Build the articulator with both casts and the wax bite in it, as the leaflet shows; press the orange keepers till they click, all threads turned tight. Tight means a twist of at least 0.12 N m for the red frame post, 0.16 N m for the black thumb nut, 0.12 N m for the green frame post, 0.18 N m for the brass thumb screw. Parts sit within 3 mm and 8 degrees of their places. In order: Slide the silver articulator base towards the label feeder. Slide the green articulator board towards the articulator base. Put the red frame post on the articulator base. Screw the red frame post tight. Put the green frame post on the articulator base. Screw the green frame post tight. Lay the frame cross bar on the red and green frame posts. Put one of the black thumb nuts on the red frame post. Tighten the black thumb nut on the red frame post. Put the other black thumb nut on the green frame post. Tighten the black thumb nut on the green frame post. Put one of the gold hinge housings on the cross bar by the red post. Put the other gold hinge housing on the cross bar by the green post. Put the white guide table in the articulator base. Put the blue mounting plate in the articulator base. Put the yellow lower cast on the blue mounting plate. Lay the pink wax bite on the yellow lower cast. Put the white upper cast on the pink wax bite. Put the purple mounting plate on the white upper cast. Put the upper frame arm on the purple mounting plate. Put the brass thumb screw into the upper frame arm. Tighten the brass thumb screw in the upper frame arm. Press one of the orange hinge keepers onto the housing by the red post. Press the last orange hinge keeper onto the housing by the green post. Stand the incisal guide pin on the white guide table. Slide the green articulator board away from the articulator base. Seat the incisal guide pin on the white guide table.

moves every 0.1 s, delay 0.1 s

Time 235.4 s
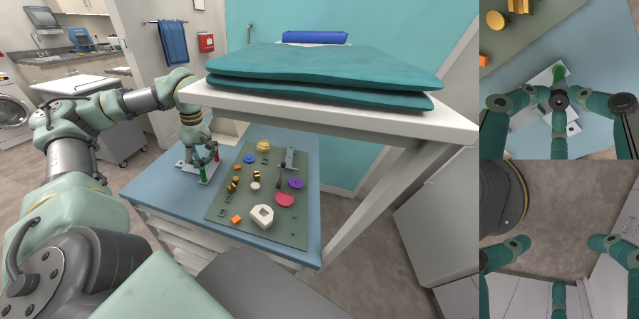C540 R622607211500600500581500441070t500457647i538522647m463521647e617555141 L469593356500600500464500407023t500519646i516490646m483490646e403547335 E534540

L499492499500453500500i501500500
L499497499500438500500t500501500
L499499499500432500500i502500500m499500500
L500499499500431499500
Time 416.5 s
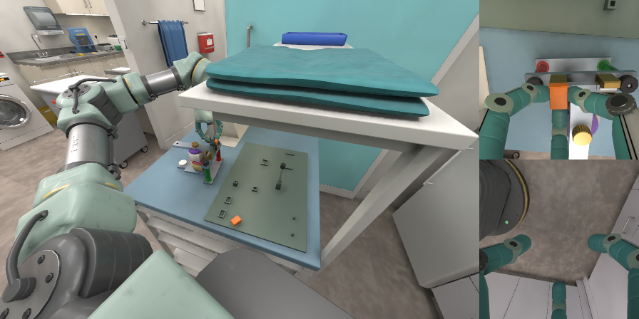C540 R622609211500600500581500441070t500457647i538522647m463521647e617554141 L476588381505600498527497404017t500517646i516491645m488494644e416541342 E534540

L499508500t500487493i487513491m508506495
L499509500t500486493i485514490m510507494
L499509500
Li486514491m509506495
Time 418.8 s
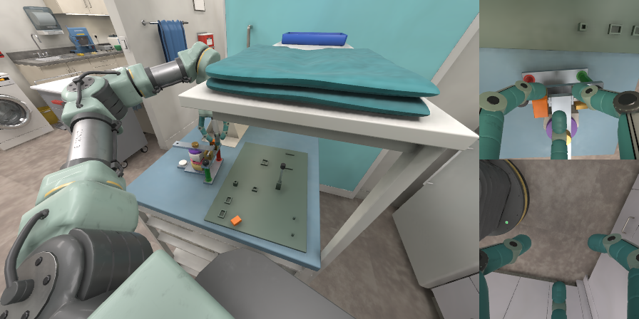C540 R622609210500600500581500441070t500457647i538522647m463521647e617554141 L484582372507599485524484404033t500525646i522487646m479488646e420537343 E534540

L538533440486504489500
L528538434490504490500
L521537429495503493500
L515534425501504500500
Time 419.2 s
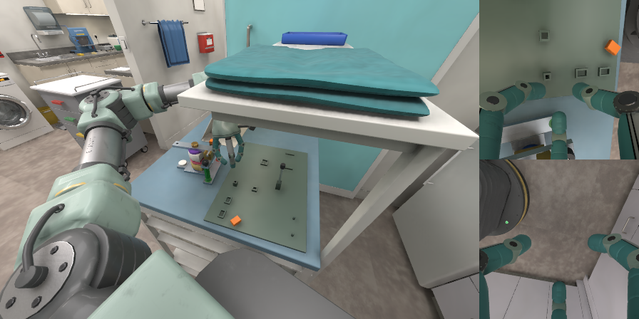C540 R622609210500600500581500441070t500457647i538522647m463521647e616554140 L496593351515594470517468407035t500525647i522487646m478487647e421545346 E534540

L512531422506505507500
L510527424511506517500
L508524431514507524500
L505521451513505522500
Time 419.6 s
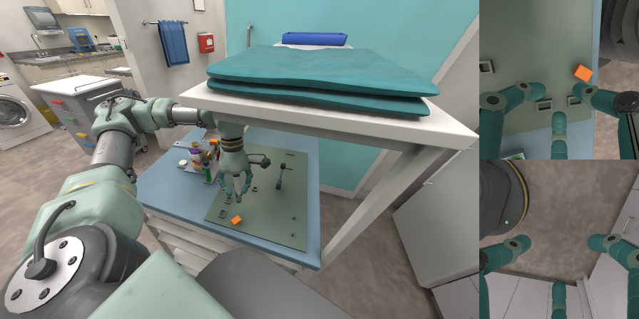C540 R623609211500600500581500441070t500457647i538522647m463521647e617554141 L500604326503597477514477404035t500525647i522487646m478487647e426550348 E534540

L502518471510504516500
L499513487
hold
hold
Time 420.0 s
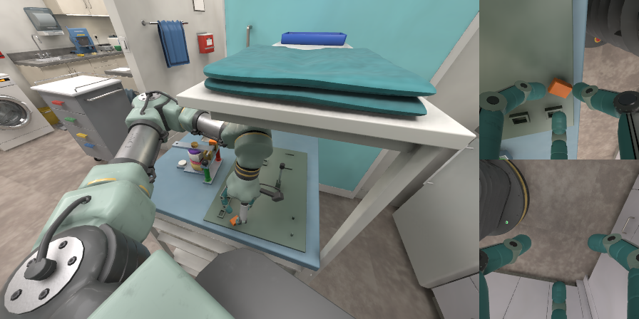C540 R622609211500600500581500441070t500457647i538522647m463521647e616554141 L500610316484598488513490401035t500525647i522487646m478487647e445548354 E534540

L499499500500500500500
hold
L500499500
L499503500
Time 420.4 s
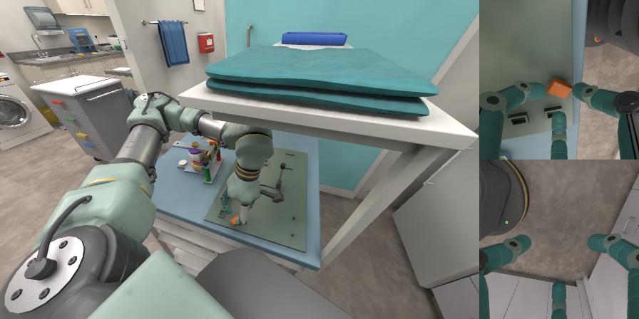C540 R622609210500600500581500441070t500457647i538522647m463521647e616554141 L501610316484598488513490401035t500525647i522487646m478487647e447548354 E534540

L499509500500499500500
L499514500
L499516500
L499513500
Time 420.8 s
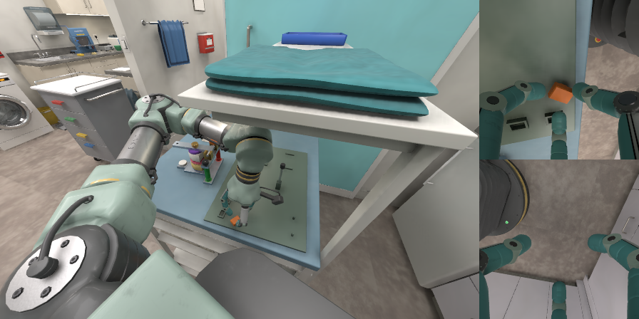C540 R622609210500600500581500441070t500457647i538522647m463521647e616554141 L501613316484598488514490401035t500525647i522487646m478487647e447550354 E534540

hold
hold
hold
Lt500492500i494504500m507504500
L499500500t500489500i491506500m510506500
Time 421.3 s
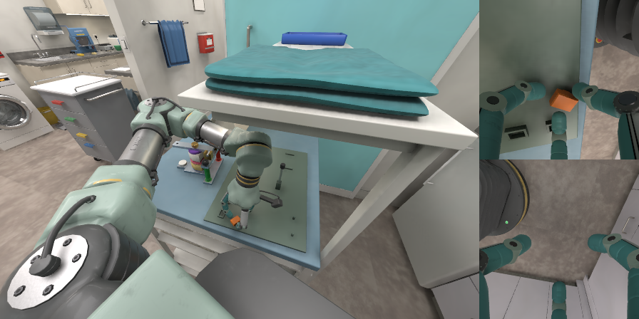C540 R622609210500600500581500441070t500457647i538522647m463521647e616554141 L501616316484598488513490401035t500525647i522487646m478487647e447552354 E534540

Lt500498500i499501500m502501500
Lt500495498i493504497m507504497
Lt500491495i489506494m513508493
Lt500487494i485508492m516510491
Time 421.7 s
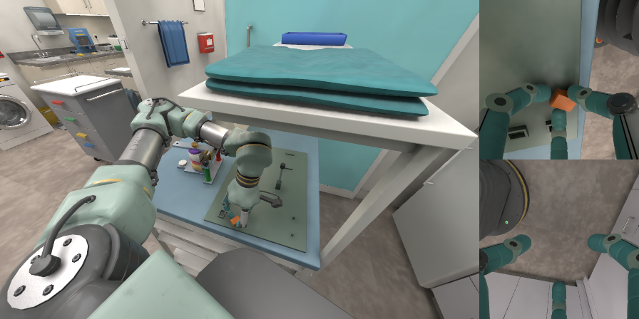C540 R622609210500600500581500441070t500457647i538522647m463521647e616554141 L501616317484598488514490401022t500519647i516491646m483490647e447552354 E534540

Li490506494
Lt500491496i494503497m511509494
Lt500493497i496502498m508508495
hold
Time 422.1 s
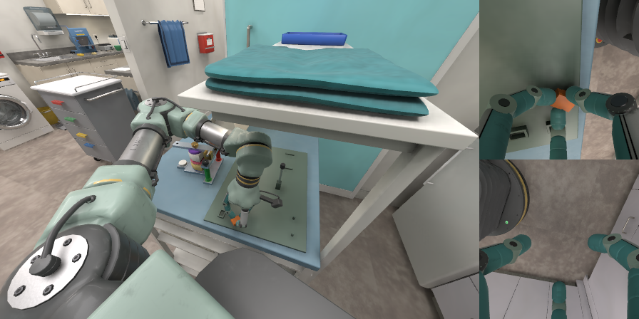C540 R622609210500600500581500441070t500457647i538522647m463521647e616554141 L501616317484598488514490401015t500517646i511494643m486490646e447552354 E534540

hold
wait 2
L498500500
Lm507509495
hold
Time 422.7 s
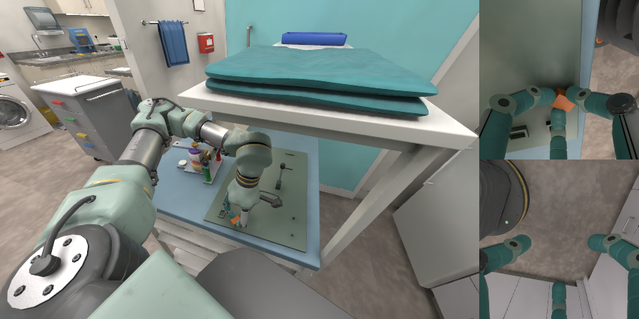C540 R622609210500600500581500441070t500457647i538522647m463521647e616554141 L501616317484598488514490401016t500518646i512494644m486491646e447552354 E534540

hold
L498493500t500490496i494504497m510510494
L498487501500499499500t500489495i492505496m512511492
L496484510501491497500t500490496i494504497m510511494
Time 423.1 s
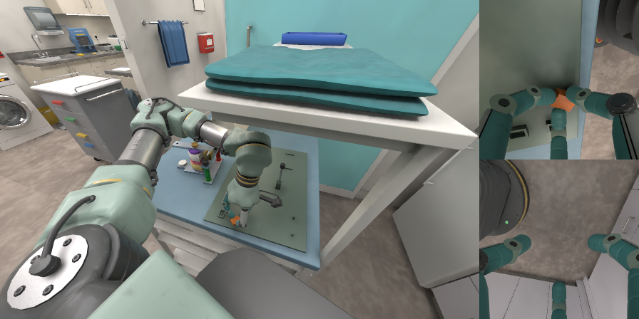C540 R622609210500600500581500441070t500457647i538522647m463521647e616554141 L501615317484598488514490401016t500518646i511494643m485491646e447552354 E534540

L494486521501481494500t500492497i497502499m508509495
L490486534501470491500t500492496
L488485542500462490500
L486482546498458491500m508509495
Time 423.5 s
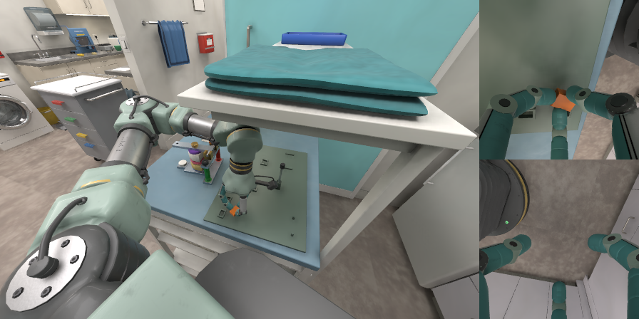C540 R622609210500600500581500441070t500457647i538522647m463521647e616554141 L499611324494599486535489407016t500518646i511494644m485492646e437551352 E534540

L486479547496456492500t500491496i495503497m509509494
L485475546494456494500t500490495i494504496m510510493
L485472544493456497500t500489494i493505495m512511492
L484469542492456499500t500488494e478492488
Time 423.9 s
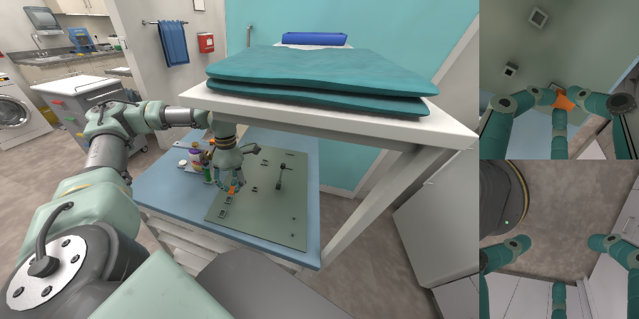C540 R622609210500600500581500441070t500457647i538522647m463521647e617554141 L496604340511598483574481436015t500518646i511494643m485492646e421552346 E534540

L484466540491456501500m512511492
L483463538491456503500
L481461535491456504500
L479459531492456506500
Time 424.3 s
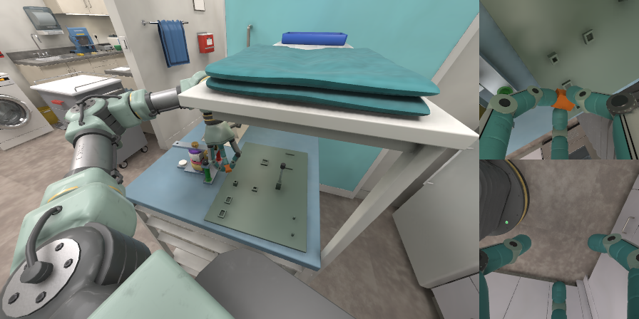C540 R622609210500600500581500441070t500457647i538522647m463521647e617554141 L491592353519596480596478483015t500518646i510495643m485492646e414549343 E534540

L475459528494456507500
L470461524496456508500
L465468519498456507500
L464486514500458507500
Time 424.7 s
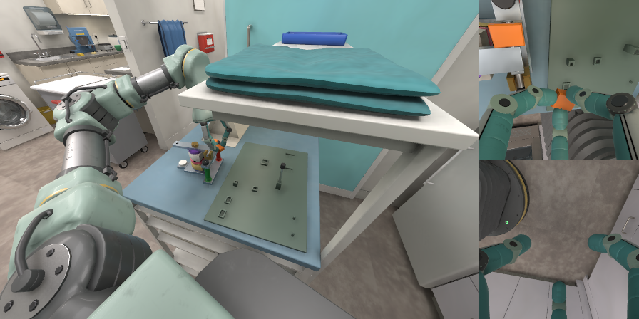C540 R622609210500600500581500441070t500457647i538522647m463521647e617554141 L482579363521596483593486535015t500518646i510495643m485492646e412545341 E534540

L466506509502461506500
L476520504502471505500
L487524501502481503500
L496518499i495504497m512512492
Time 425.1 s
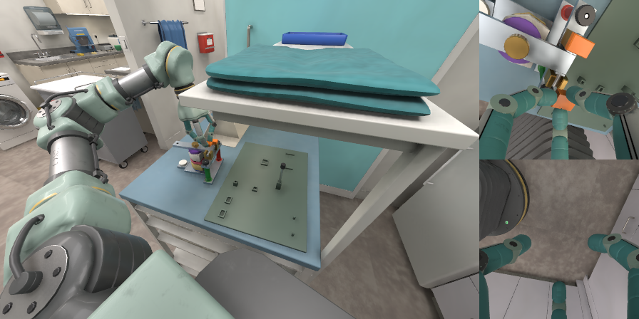C540 R623608211500600500581500441070t500457647i538522647m463521647e617554141 L472581367520598494571490570015t500518646i510495643m485492646e405547336 E534540

hold
L500502499501499500500
L499499499
hold
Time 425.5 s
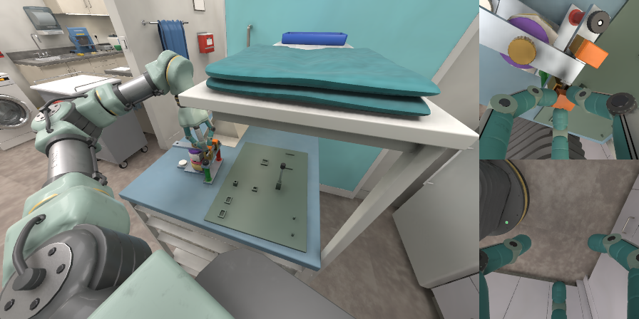C540 R622609211500600500581500441070t500457647i538522647m463521647e617554141 L472585367519598496567490573015t500518646i510495643m485493646e403549335 E534540

hold
L499499499499502499500
L500501500497504497500
L500502500497505496500
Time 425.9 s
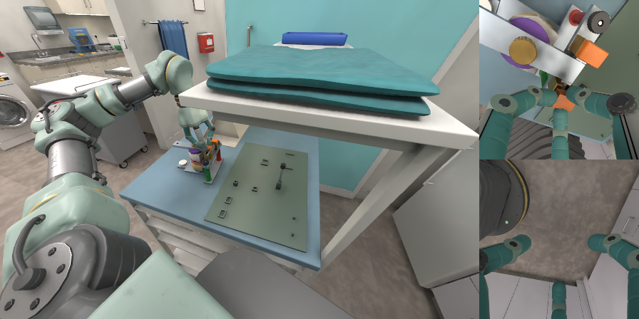C540 R622608211500600500581500441070t500457647i538522647m463521647e617554141 L472585367520598495568490573015t500518646i510495643m485493646e403549335 E534540

L500503499t499487494i496504498
L499504499
L499504498
L500505499
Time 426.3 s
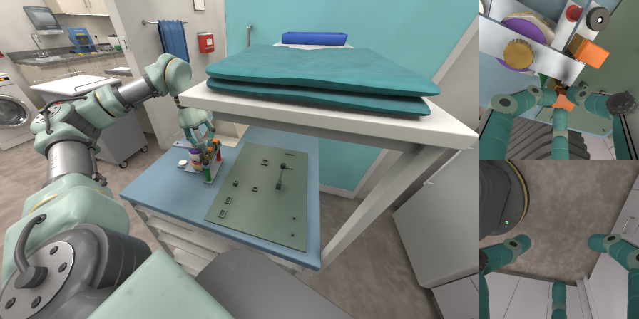C540 R622608211500600500581500441070t500457647i538522647m463521647e617554141 L472586367523597492570490570015t500518646i511495643m485493646e402550334 E534540

L500505499
hold
hold
L499499500t499488494
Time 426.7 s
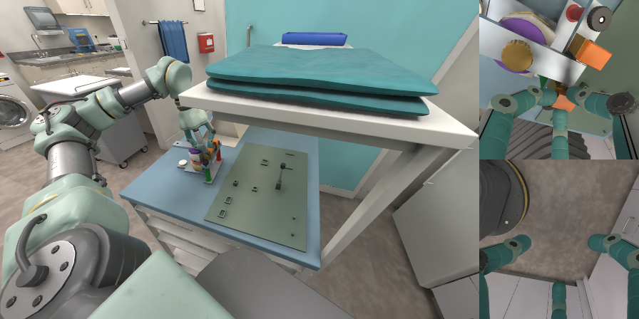C540 R622609211500600500581500441070t500457647i538522647m463521647e617554141 L472587367523597492570489570015t500518646i511495643m484493646e402550335 E534540

hold
hold
Lt499487494
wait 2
L499502499t499486493i495505497m514512491
L499504499t499485493i494506496m515513490
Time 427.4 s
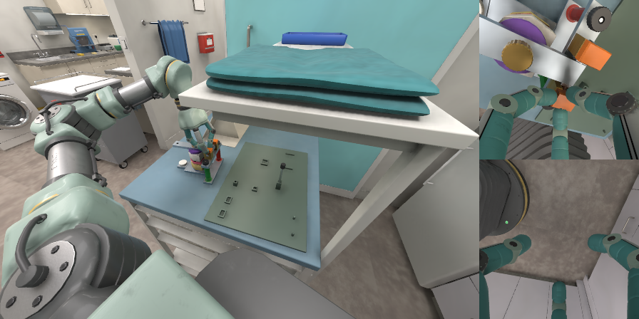C540 R622609211500600500581500441070t500457647i538522647m463521647e617554141 L472587367523597492570489570015t500517646i511495643m485493646e402550334 E534540

L499506499t499485493
L499507499499500500500t499486493
L499508499
L499509499
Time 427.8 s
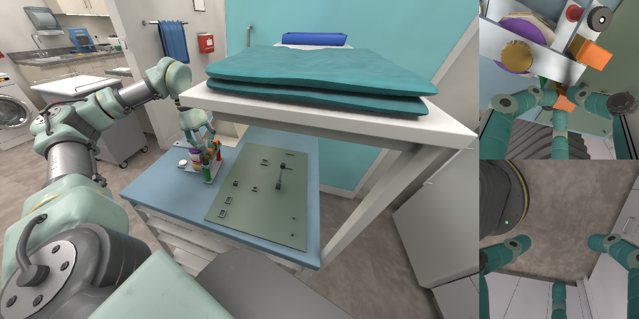C540 R623609211500600500581500441070t500457647i538522647m463521647e617554141 L472588367523597492570489570015t500518646i510495643m485493645e402550335 E534540

L499509500
hold
hold
L499503499t499486493i496505498
